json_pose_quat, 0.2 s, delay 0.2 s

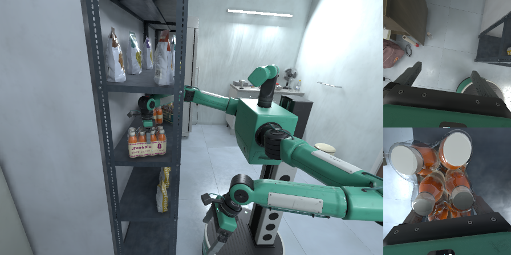R 688 -37 1020, 0 0 -100, 26 -97 0, 91. L 398 532 948, 39 0 -92, -1 -100 -1, 110. Base. Camera 515 981 1518, -7 -92 -38, -100 5 6
{"right": {"position": [0.688, -0.037, 1.020], "rotation": [0.000, 0.991, 0.130, 0.002], "gripper": 0.091}, "left": {"position": [0.398, 0.532, 0.948], "rotation": [0.002, -0.980, 0.004, -0.199], "gripper": 0.110}, "base": [0.000, 0.000, 0.000]}

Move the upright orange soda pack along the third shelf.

{"right": {"position": [0.686, -0.037, 1.036], "rotation": [0.000, 0.991, 0.131, 0.004], "gripper": 0.081}, "left": {"position": [0.397, 0.532, 0.949], "rotation": [0.002, -0.980, 0.004, -0.200]}}
